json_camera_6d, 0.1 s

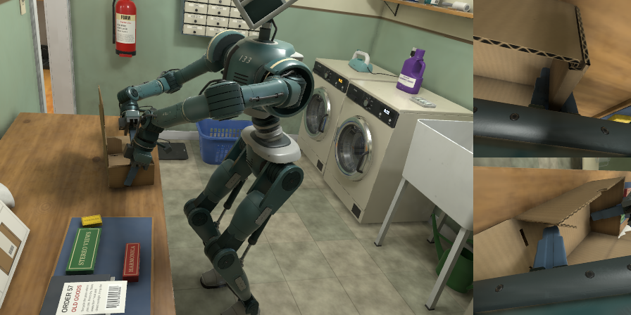R -362 -35 1333, 20 93 -32, 35 -37 -86, 0. L -338 70 1170, -45 85 29, 36 47 -81, 9. Base. Camera 1463, 14 -88 -45
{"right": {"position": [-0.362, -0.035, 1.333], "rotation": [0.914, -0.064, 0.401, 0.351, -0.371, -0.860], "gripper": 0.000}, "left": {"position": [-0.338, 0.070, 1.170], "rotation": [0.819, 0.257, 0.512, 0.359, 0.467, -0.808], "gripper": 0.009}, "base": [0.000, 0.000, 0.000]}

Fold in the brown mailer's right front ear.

{"right": {"position": [-0.340, -0.030, 1.327], "rotation": [0.915, -0.061, 0.399, 0.350, -0.373, -0.859], "gripper": 0.000}, "left": {"position": [-0.338, 0.070, 1.170], "rotation": [0.817, 0.257, 0.516, 0.362, 0.468, -0.806], "gripper": 0.005}, "base": [0.000, 0.000, 0.000]}
